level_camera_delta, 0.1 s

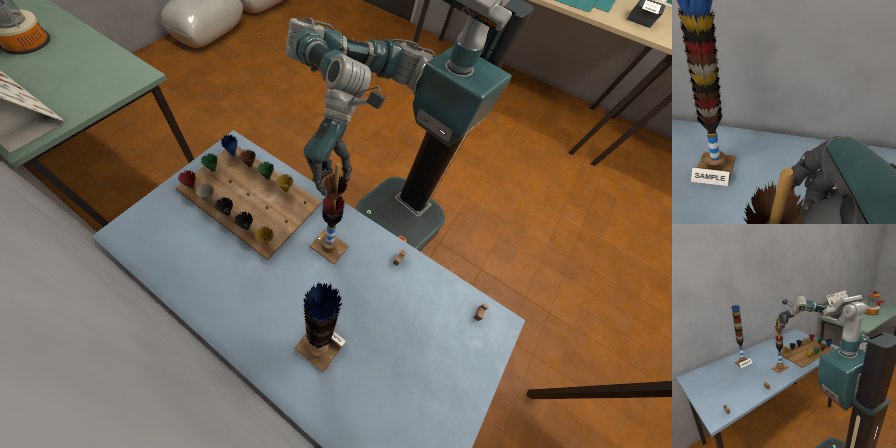R 33 577 436, 28 89 -35, -78 0 -62, 32, tips 15 14 124, 15 78 126, 6 44 69, -10 41 62, -21 39 56. Base. Camera 898, 6 87 49, 100 -6 0

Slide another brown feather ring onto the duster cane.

R500540500500500500485t500504500i500497500m500500500r500500501l500500500 B500500500
